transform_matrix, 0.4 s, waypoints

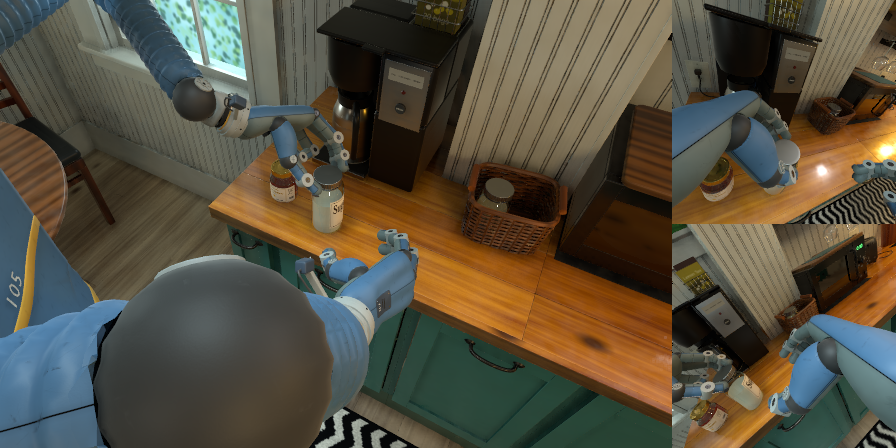R 670 62 1057, 0 85 -53, 100 0 0, 89, tips 27 17 198, 42 133 199, 11 133 199, -18 65 106. L 663 266 1083, 43 -55 -72, -79 -62 0, 60, tips 26 -26 198, 42 -111 200, 11 -111 200, -18 -65 106. Camera 449 -438 1768, 21 62 -76, 96 -29 3
right matrix: 0.001 1.000 -0.002 0.670 0.527 0.001 0.850 0.062 0.850 -0.002 -0.527 1.057; gripper: 0.089; thumb: 0.027 0.017 0.198; index: 0.042 0.133 0.199; middle: 0.011 0.133 0.199; ring: -0.018 0.065 0.106
left matrix: 0.441 -0.786 0.434 0.663 -0.565 -0.618 -0.547 0.266 0.698 -0.004 -0.716 1.083; gripper: 0.060; thumb: 0.026 -0.026 0.198; index: 0.042 -0.111 0.200; middle: 0.011 -0.111 0.200; ring: -0.018 -0.065 0.106

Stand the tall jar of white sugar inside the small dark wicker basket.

right matrix: 0.002 1.000 -0.001 0.670 0.526 0.000 0.850 0.062 0.850 -0.002 -0.526 1.057; gripper: 0.090; thumb: 0.026 0.017 0.198
left matrix: 0.441 -0.787 0.431 0.663 -0.566 -0.617 -0.547 0.266 0.696 -0.002 -0.718 1.082; gripper: 0.041; thumb: 0.029 -0.061 0.191; index: 0.041 -0.102 0.197; middle: 0.010 -0.103 0.196; ring: -0.018 -0.065 0.100
